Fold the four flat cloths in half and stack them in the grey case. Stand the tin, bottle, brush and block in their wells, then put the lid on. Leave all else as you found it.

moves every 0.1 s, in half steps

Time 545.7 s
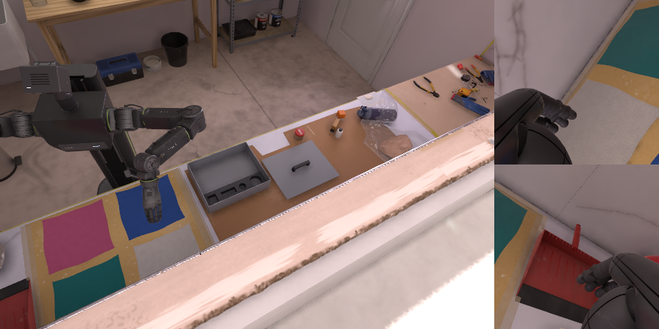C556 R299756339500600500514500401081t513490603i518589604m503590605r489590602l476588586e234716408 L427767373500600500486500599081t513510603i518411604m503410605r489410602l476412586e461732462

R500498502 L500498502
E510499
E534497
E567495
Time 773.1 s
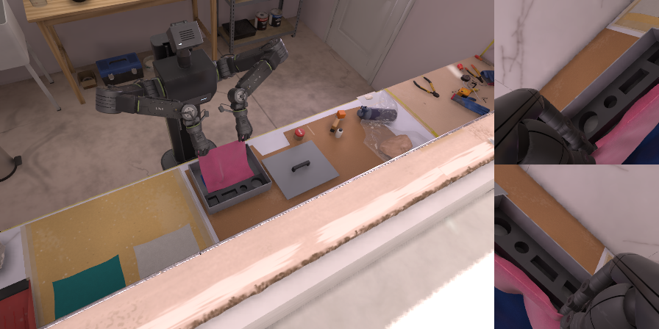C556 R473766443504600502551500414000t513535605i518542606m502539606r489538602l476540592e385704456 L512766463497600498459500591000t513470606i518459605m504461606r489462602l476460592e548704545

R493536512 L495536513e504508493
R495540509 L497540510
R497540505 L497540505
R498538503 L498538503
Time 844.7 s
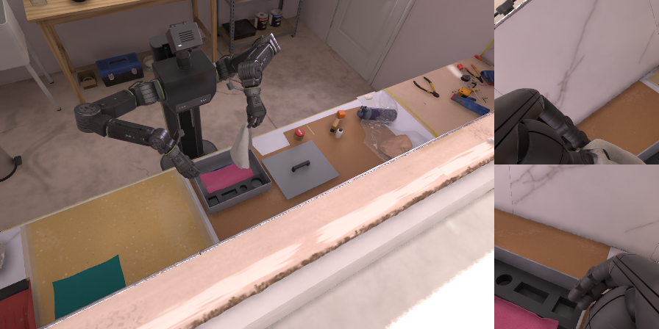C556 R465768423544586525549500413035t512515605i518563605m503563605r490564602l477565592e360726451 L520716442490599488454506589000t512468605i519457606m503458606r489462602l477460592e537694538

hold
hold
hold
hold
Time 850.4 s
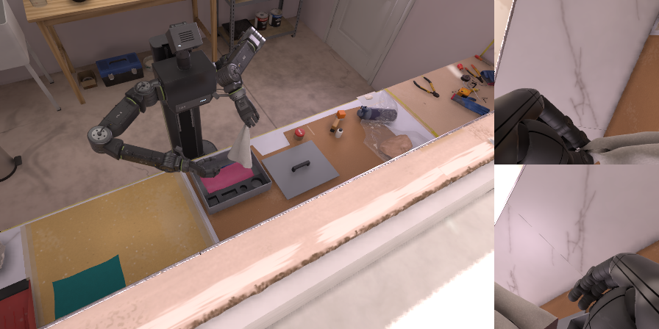C556 R486766429587504549549500413036t512515605i518563605m503563605r490564602l477565592e366751444 L519715442542590506471507595000t512468605i519457606m503459606r489462602l477460592e519686533

hold
hold
L501500505
hold
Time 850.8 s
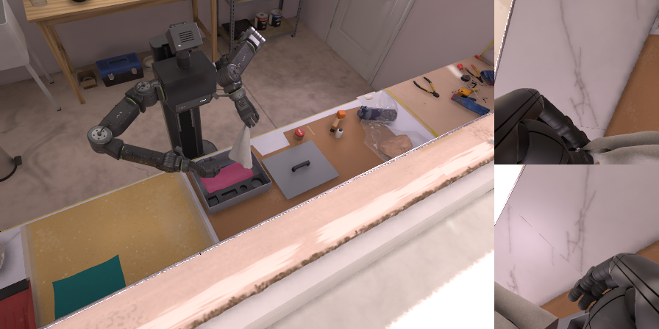C556 R486766429587504549549500413036t512515605i518563605m503563605r490564602l477565592e366751444 L519715442543590506471507595000t512468605i519457606m503459606r489462602l477460592e519686533

R504496505
hold
hold
L501498503
hold
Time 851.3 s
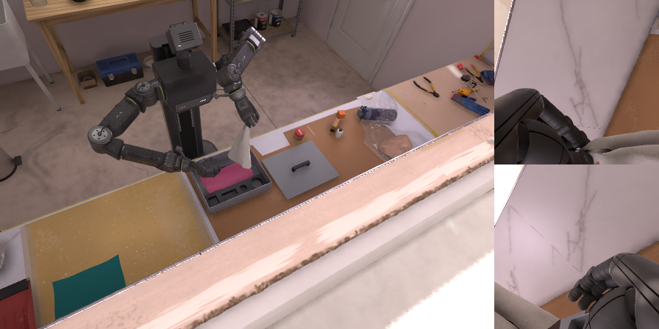C556 R486765429587504549549500413036t512515605i518563605m503563605r490564602l477565592e366751444 L520715442543590506471507595000t512468605i519457606m503459606r489462602l477460592e519686533

hold
hold
hold
hold
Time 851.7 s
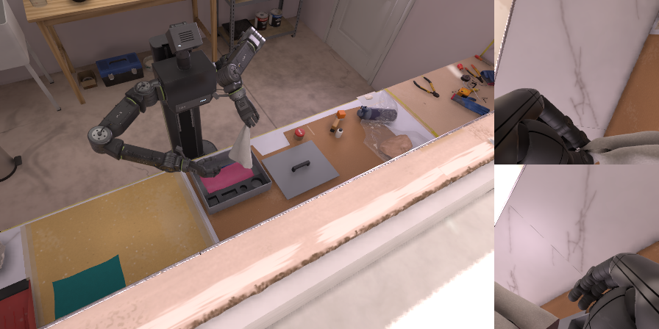C556 R486765429587504549549500413036t512515605i518563605m503563605r490564602l477565592e366751444 L520715442543590506471507595000t512468605i519457606m503459606r489462602l477460592e519686533

hold
hold
hold
hold
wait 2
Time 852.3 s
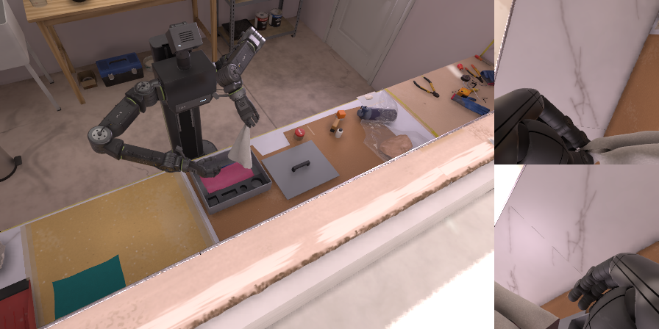C556 R486765429587504549549500413036t512515605i518563605m503563605r490564602l477565592e366751444 L520715442543590506471507595000t512468605i519457606m503459606r489462602l477460592e519686533

hold
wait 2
R500500504e504492498
L500496504
Re504492498 L500492504e499494497
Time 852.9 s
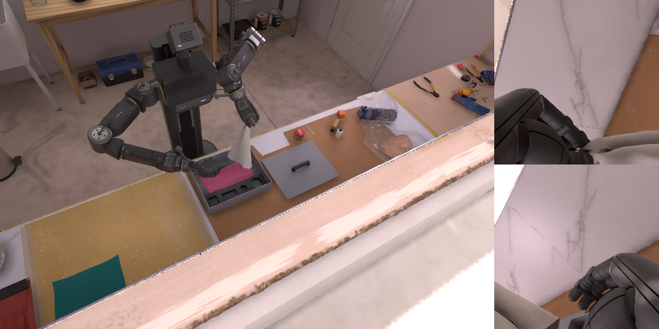C556 R486765429587504549549500413036t512515605i518563605m503563605r490564602l477565592e366750444 L520715442543590506471507595000t512468605i519457606m503459606r489462602l477460592e519686533

Re505492499 L501484503e499486497
Re506488497 L501478503e501478498
Re508482498 L501472503e502472497
Re509478496 L501466503e502468497
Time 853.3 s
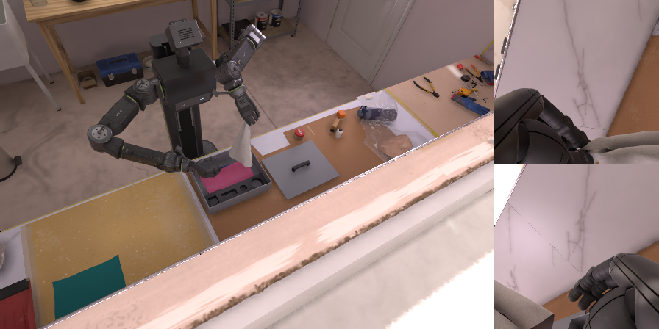C556 R486765429587504549549500413036t512515605i518563605m503563605r490564602l477565592e366749444 L519711442543590506471507595000t512468605i519457606m503459606r489462602l477460592e519682533

R502500504e511476497 L501460505e501462498
Re512472495 L501454505e501456498
Re512470495 L500450504e501452498
Re514466496 L501446503e500448496
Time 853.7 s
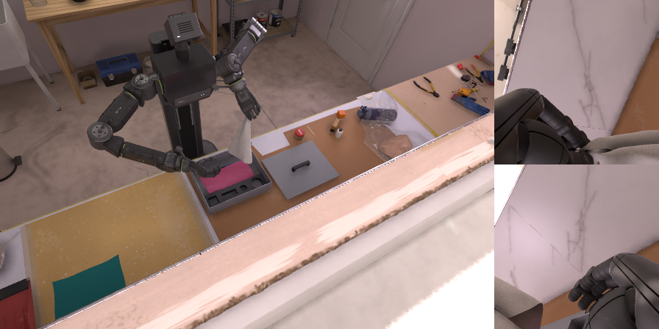C556 R487765429587504549549500413036t512515605i518563605m503563605r490564602l477565592e368744443 L519704442543590506471507595000t512468605i519457606m503459606r489462602l477460592e519675533

R500500504e515466495 L501444503e500446496
Re516464496 L501442503e499446497
Re516466496 L501442503e499446497
Re518466497 L500442504e499446497
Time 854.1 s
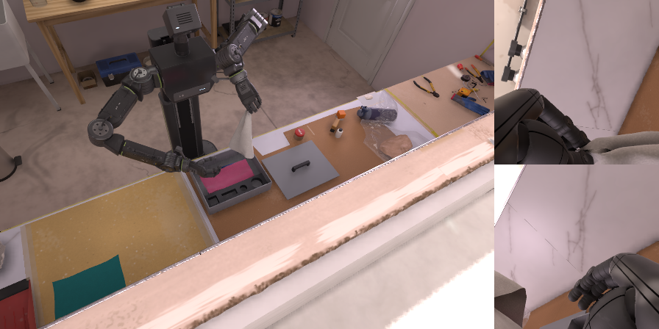C556 R486766429587504549549500413036t512515605i518563605m503563605r490564602l477565592e370738443 L519694442543590506471507595000t512468605i519457606m503459606r489462602l477460592e519666533

Re518466497 L501444505e501446498
Re518468497 L501446505e501446498
R501498503e518470497 L502448504e502450497
Re518472497 L501450503e500454496
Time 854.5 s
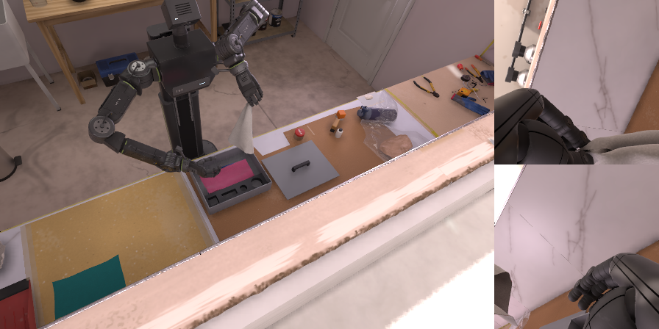C556 R486766429587504549549500413036t512515605i518563605m503563605r490564602l477565592e373733442 L520686442543590506471507595000t512468605i519457606m503459606r489462602l477460592e519657533

R501498503e517474498 L501456503e500458496
Re515478497 L500462504e500464496
Re513482498 L500468504e499470497
R501496503e510486499 L500472504e499476497
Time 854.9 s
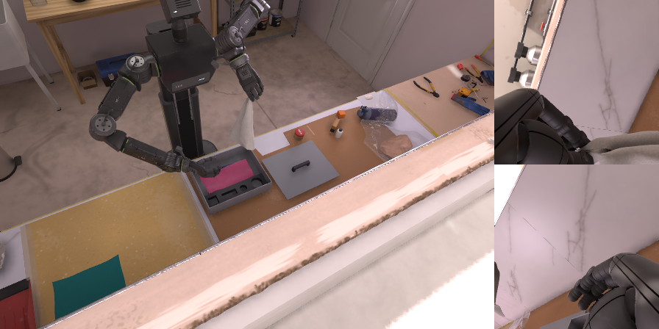C556 R486766429587504549549500413036t512515605i518563605m503563605r490564602l477565592e375729442 L520680442543590506471507595000t512468605i519457606m503459606r489462602l477460592e519650533

Re507490500 L501480503e500484496
L501486503
hold
hold
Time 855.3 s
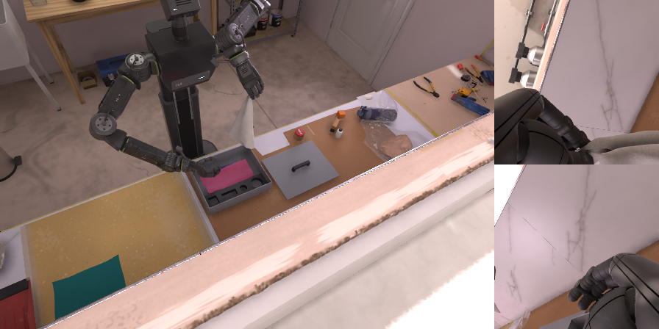C556 R486765429587504549549500413036t512515605i518563605m503563605r490564602l477565592e375728442 L519678442543590506471507595000t512468605i519457606m503459606r489462602l477460592e519648533

hold
hold
R504496505502502497500
R508496507504502493500
R513496510508502486500
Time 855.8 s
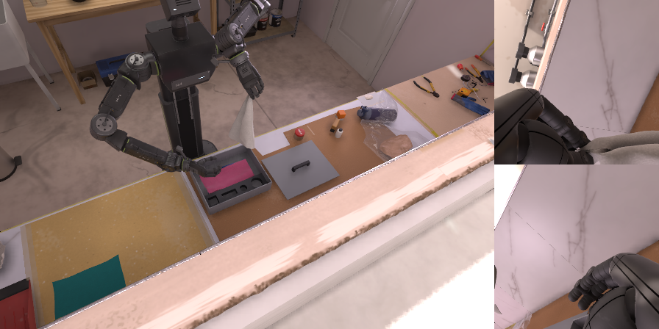C556 R487765430588501548548500412036t512515605i518563605m503563605r490564602l477565592e376728442 L519677442543590506471507595000t512468605i519457606m503459606r489462602l477460592e519648533

R517496510509502480500
R521494512511504476500
R523492513512504475500
R524492511512506475500
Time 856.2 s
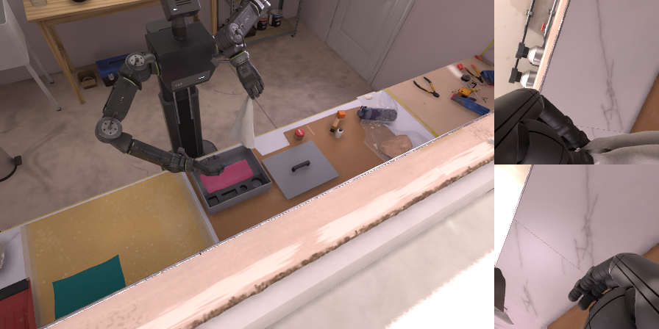C556 R491764431588487546547499412036t512515605i518563605m503563605r490564602l477565592e379733442 L520677442543590506471507595000t512468605i519457606m503459606r489462602l477460592e519648533

R524492514513506473500
R525492512513506473500e537532503
R525492512513504473500
R525494512513504473500
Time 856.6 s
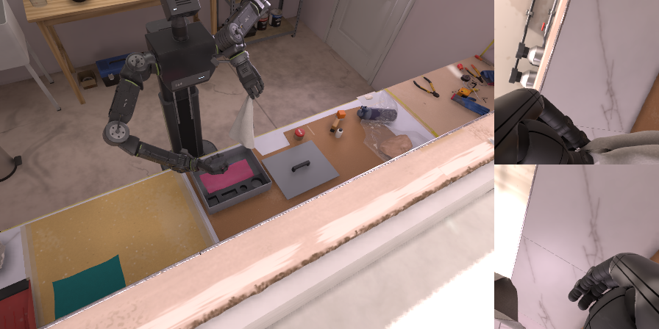C556 R494762432585470543544499410036t512515605i518563605m503563605r490564602l477565592e385738443 L520677442543590506471507595000t512468605i519457606m503459606r489462602l477460592e519648533

R525494512515506474500
R524492514515506474500
R523492513513504477500
R519492511509504480500
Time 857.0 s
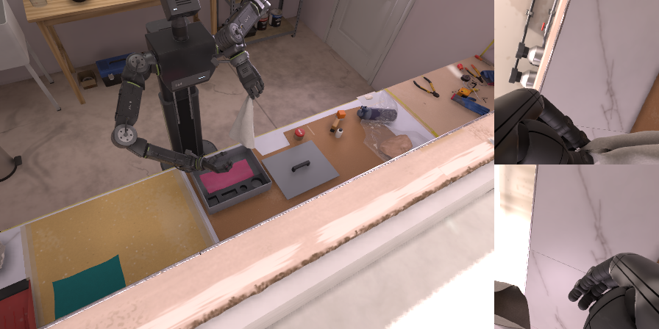C556 R498761434582457538542500409036t512515605i518563605m503563605r490564602l477565592e391744444 L520677442543590506471507595000t512468605i519457606m503459606r489462602l477460592e519648533

R514496508506502485500
R508496507505502491500
hold
hold
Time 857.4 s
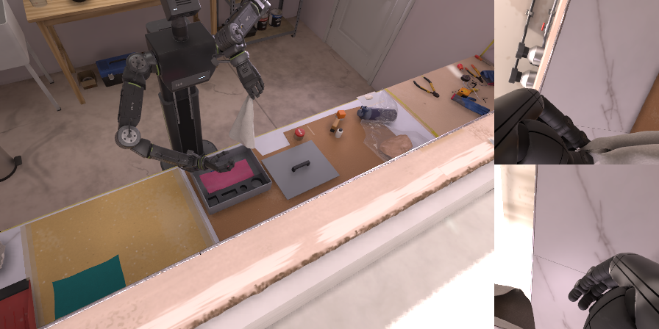C556 R500760434579450535541500409036t512515605i518563605m503563605r490564602l477565592e393747445 L520677442543590506471507595000t512468605i519457606m503459606r489462602l477460592e519648533

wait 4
R500498500
hold
hold
hold
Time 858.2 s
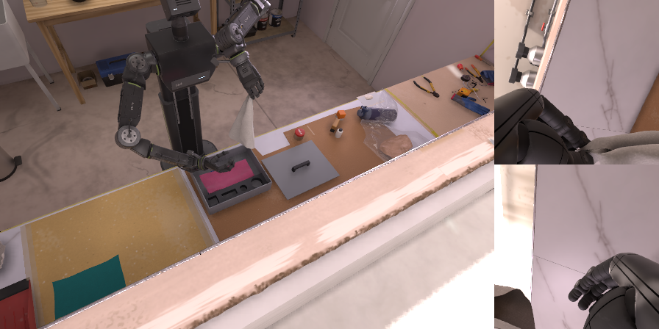C556 R500760434579450535541501409036t512515605i518563605m503563605r490564602l477565592e393747445 L520677442543590506471507595000t512468605i519457606m503459606r489462602l477460592e519648533

R504498505499502497500
R508498507500504496500t500501500i500499500m500499500r500499500l500499500
R515496511502506492500
R518494513503508490500t500502500i500498500m500498500r500498500
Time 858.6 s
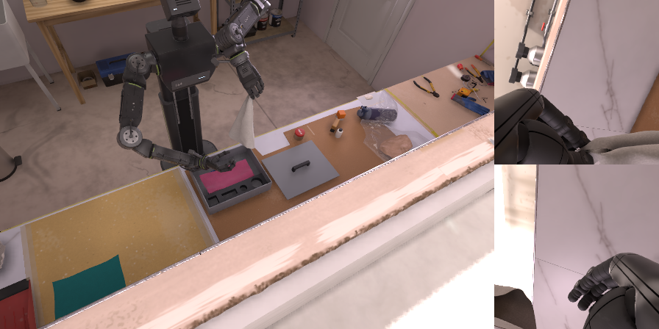C556 R501760435578448533539500408034t512516605i518563605m503563605r490563602l477565592e395748446 L520677442543590506471507595000t512468605i519457606m503459606r489462602l477460592e519648533

R523492516504510489500t501506499i500497499l500498500
R527490518505512487500t500503500i500497500m500498500r500497500l500499500e537522512
R528488519504512489500t500503500i500498500l500498500
R530488520504510489500t500506499i500496500m500498500r500497500l500497500
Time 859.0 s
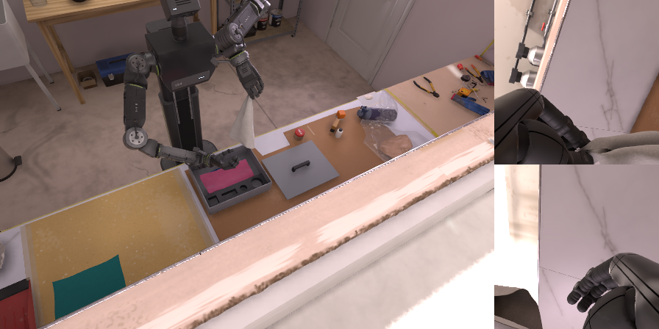C556 R505758436577442527533499406027t513520604i518559605m503560605r490560602l477563592e400751448 L519677442543590506471507595000t512468605i519457606m503459606r489462602l477460592e519648533

R532488521503508490500t500501500i500499500m500499500
R532488521t500504499i500497499m500498499
R535488520502504497500t500497500i500501500m500499500
R534486517m500499500
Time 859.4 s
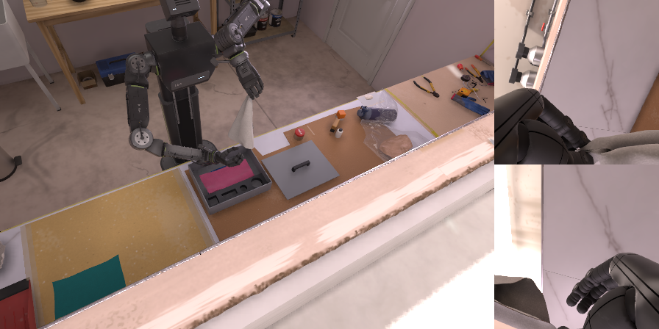C556 R509756439575438524530500405022t513523604i518557605m503559605r490559602l477561592e405754450 L519677442543590506471507595000t512468605i519457606m503459606r489462602l477460592e519648533

R530480513t500497501i500501501
R525478512
R522476510
R522476510
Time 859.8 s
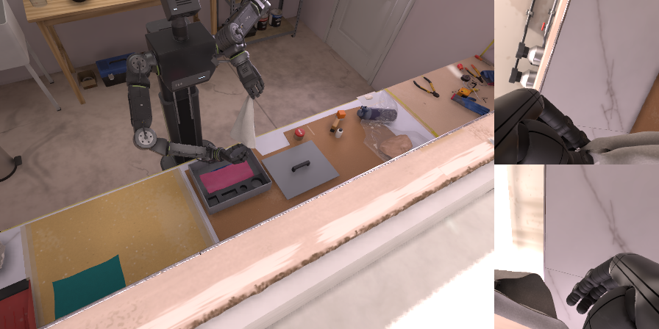C556 R515753441575438523530500404026t513520605i518558606m503558605r490558602l477561592e408754450 L520677442543590506471507595000t512468605i519457606m503459606r489462602l477460592e519648533

R525476510
R523480509e520490498
R518482506
R510486506
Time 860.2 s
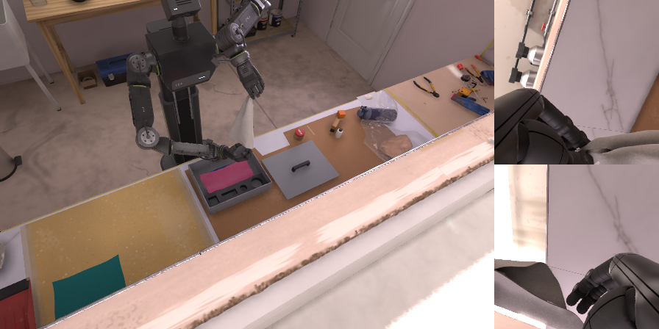C556 R518750441575438524530500404025t513520605i518558606m503558605r490558602l477561592e411753450 L520677442543590506471507595000t512468605i519457606m503459606r489462602l477460592e519648533

hold
hold
hold
hold
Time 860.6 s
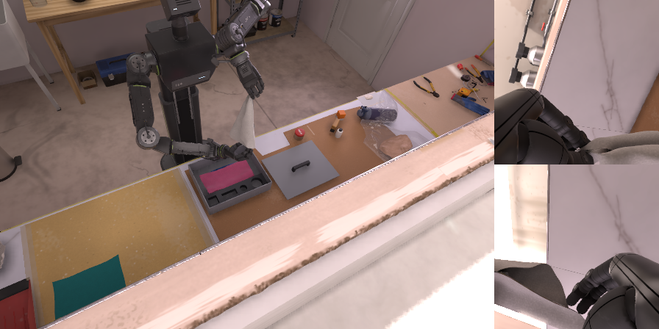C556 R519749442575438523530500404025t513520605i518558606m503558605r490558602l477561592e412753450 L520677442543590506471507595000t512468605i519457606m503459606r489462602l477460592e519648533

hold
hold
R501496503
R503494502
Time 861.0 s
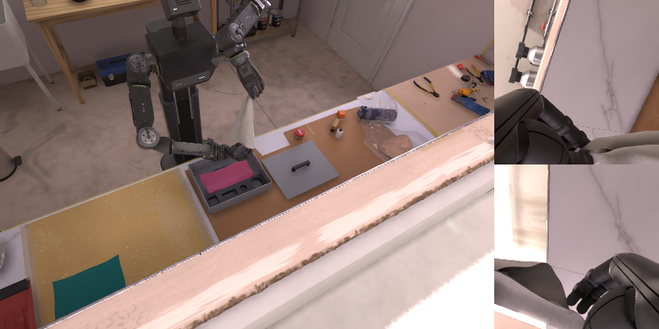C556 R519749442575438523530500404025t513520605i518558606m503558605r490558602l477561592e412753450 L520677442543590506471507595000t512468605i519457606m503459606r489462602l477460592e519648533

R505494503
R505494503
hold
hold
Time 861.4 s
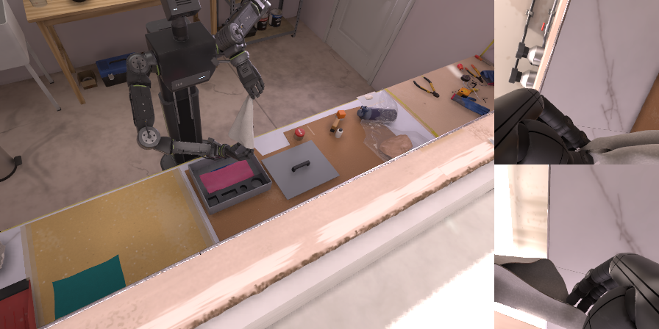C556 R520748442575438523530500404025t513520605i518558606m503558605r490558602l477561592e413753450 L520677442543590506471507595000t512468605i519457606m503459606r489462602l477460592e519648533

hold
hold
hold
hold
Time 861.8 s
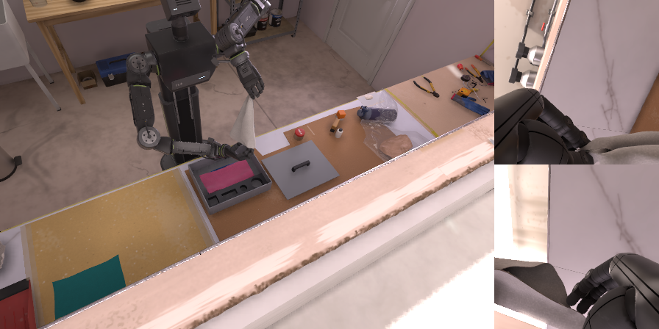C556 R520748442575438523530500404025t513520605i518558606m503558605r490558602l477561592e413753450 L520677442543590506471507595000t512468605i519457606m503459606r489462602l477460592e519648533

Rt500504500i500495500m500497500r500496500l500497500
Rt500506500i500494500m500495500r500494500l500495500
Rt500506500i500493500r500494500l500495500
Rt500505500i500493500m500495500r500494500l500494500
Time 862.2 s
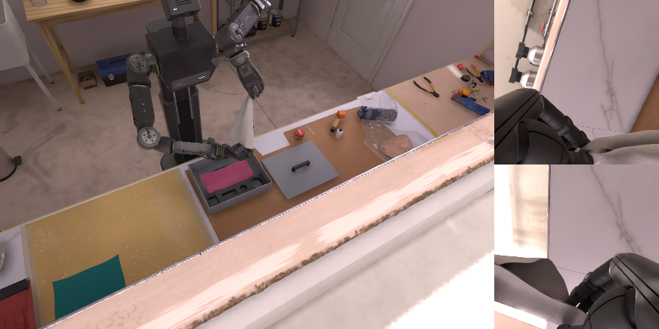C556 R520748442575438523530500404014t513526605i518551606m503554605r490552602l477555592e413753450 L520677442543590506471507595000t512468605i519457606m503459606r489462602l477460592e519648533

Rt500505499i500493499m500495500r500494500l500494500
Rt500505499i500493499m500495500r500494500l500494500
Rt500505500i500494500m500495500r500494500l500494500
Ri500496500m500495500r500494500l501493499
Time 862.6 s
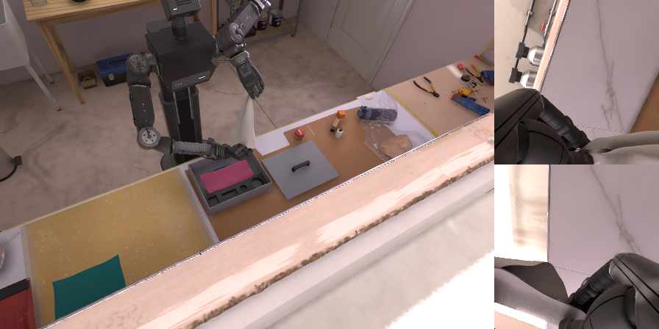C556 R520748442575438523530500404001t513532604i518544606m503547605r489545603l476548592e413753450 L520677442543590506471507595000t512468605i519457606m503459606r489462602l477460592e519648533

Rt500503500i500495499m500495500r500494499l501493499
Rt500505500i500495498m500495500r500494499l500494500
Rt500506500m500495500l500496500
Rt500507500m500495500
